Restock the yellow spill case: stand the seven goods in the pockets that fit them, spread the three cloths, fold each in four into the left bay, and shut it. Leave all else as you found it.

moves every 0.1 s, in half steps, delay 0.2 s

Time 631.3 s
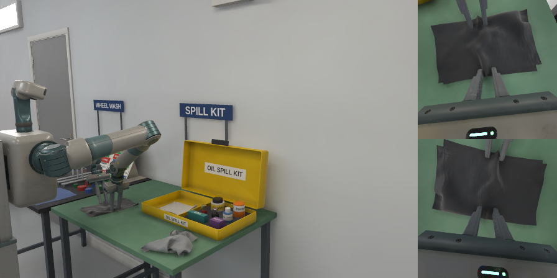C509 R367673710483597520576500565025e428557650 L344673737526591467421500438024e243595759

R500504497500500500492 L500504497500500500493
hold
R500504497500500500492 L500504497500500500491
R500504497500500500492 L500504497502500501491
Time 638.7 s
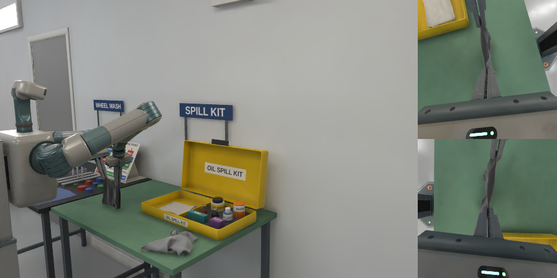C509 R374636710485596522572495569004e432533635 L349635735532591473428505430004e243579762

R594454490505496494500 L589452484506488495500
R594456490505496494500 L589454484505488494500
R596460491 L591460485505490494500
R597464490505498496500 L592464486505490494500
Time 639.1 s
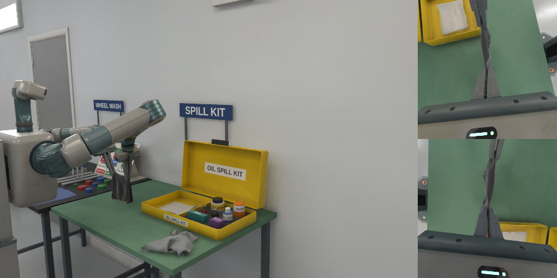C509 R389628708488596525571491570004e438530624 L363627733536591477432508427004e256576763

R599472491505500496500e528508446 L594472487506492495500e591480498
R599478491506500495500 L597476487506494495500
R602484490505500494500 L598484488506494495500
R602490490 L600490489
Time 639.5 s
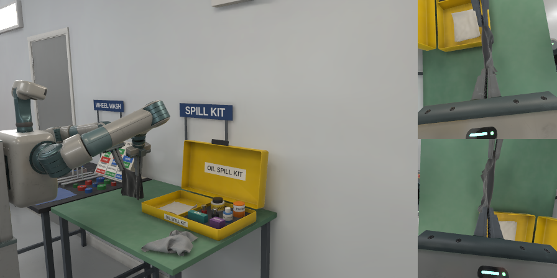C509 R405622707489596527569488571004e444531614 L378621731539590481437512423004e270573764

R603496491504502495500 L602494493504496495500
R603498491504502495500 L604496494504496495500
R605498493504502495500 L604498494505496494500
R603498491504502495500e516524472 L603498491
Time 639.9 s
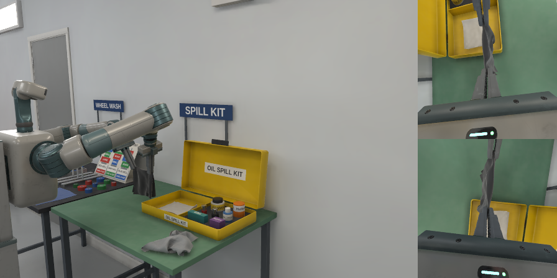C509 R421620706492595529569484570004e447534606 L395620730541590484439514422004e285572761

R602498493505502496500e515524476 L603498491506498495500e594494467
R603498491505502496500 L602496493
R603498491504502495500 L602496493506496495500
R603498491505502494500 L602498493
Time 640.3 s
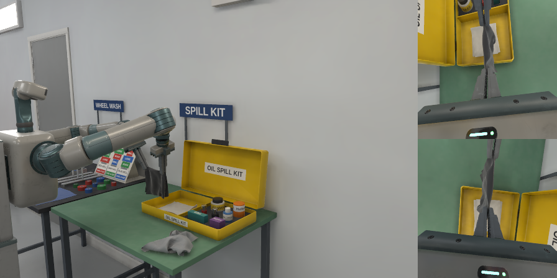C509 R439620705494595531570481569004e450538600 L412620728543589486440517422004e300572757

R602498493 L602498493505496494500
R601498495504502495500 L599498494
R594498494504502495500 L592498493504496495500
R579498494 L579498494505496496500
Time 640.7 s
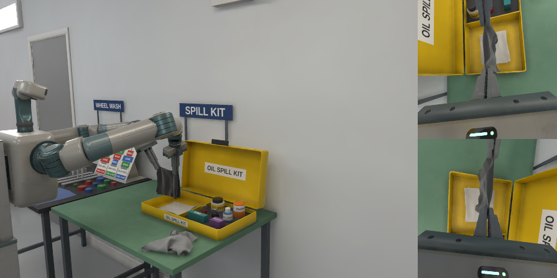C509 R456620703496594534570478568004e453542596 L429620727545589489441520421004e315570750

R558498495504500495500 L560498497
R540496497 L538496498
L517496500
hold
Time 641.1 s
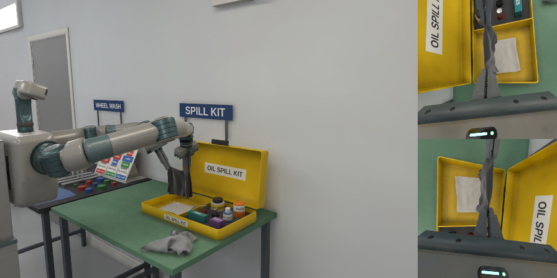C509 R471620702498594535570476568004e454546596 L444620726546588491443522421004e328570742

L500498500500500497500
L498498499
hold
hold
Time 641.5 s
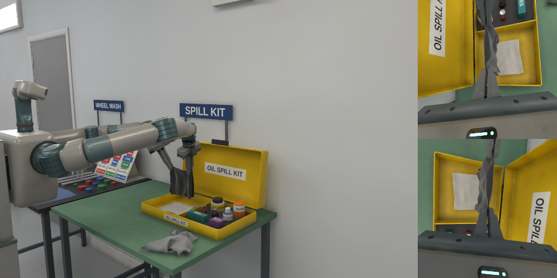C509 R473620702499593536569475568004e454546595 L446619726547588492443523421004e330570740

hold
hold
R494496501 L493496502
R493496502
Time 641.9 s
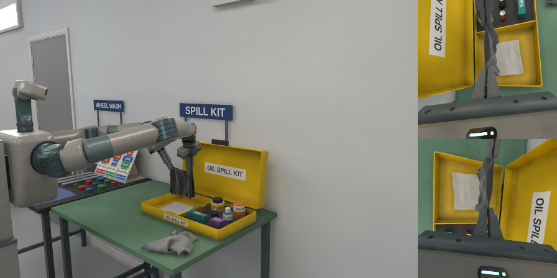C509 R473620702499593536569475568004e454546595 L447620726548588492443523421004e330571740

hold
hold
hold
hold
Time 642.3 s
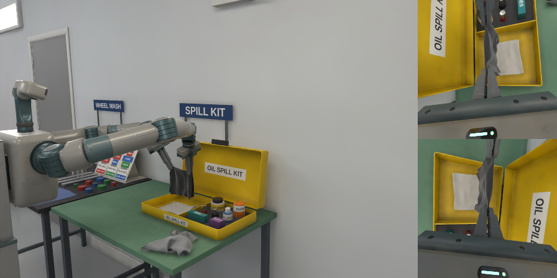C509 R473620703499593536569475568004e454546596 L446619726548587492443523421004e329571740

hold
R502502504503500500500 L502502504
R509506512e497508520 L509508512503498500500e513500489
R524516525505502496500 L522518524505498496500
R534526538506502495500 L534526535506496495500
R541536545508504493500 L541534545508496493500
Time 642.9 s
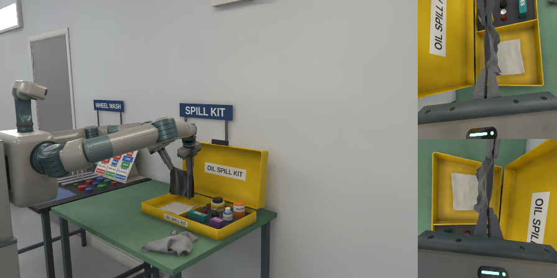C509 R474621704499593537569475567004e454547596 L447620728548588492444524421004e330571740

R546542546508504493500 L545542550508494493500
R542546544506502492500 L541546545
R534548535505502494500 L533548537506496495500
R521548525 L522548524
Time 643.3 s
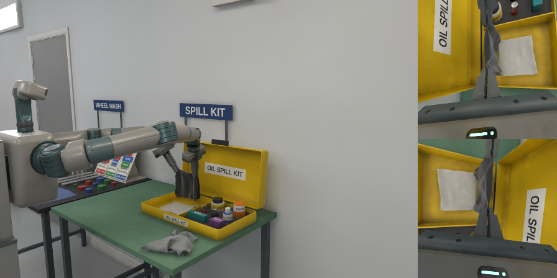C509 R481627711502592540570470565004e454551602 L455626735550586496446528421004e334573736

R509546512504502495500 L509546512505498496500
R490538490 L488538489502498497500
R473528470 L470530470502498497500e472518524
R458524456504500498500 L459524458502498497500
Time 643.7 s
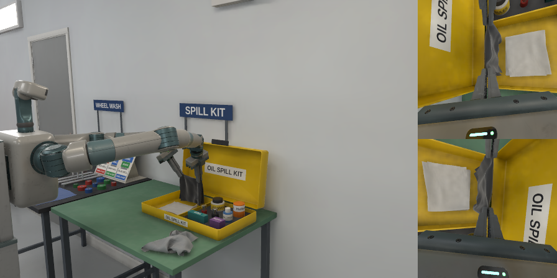C509 R485635715505591541570467564004e453557608 L459635738552586499447531421004e338578732

R454526451 L454526451
R456534452e510500460 L454536451
R459542455 L456544455500500500500
R459548458500500500500 L459550458
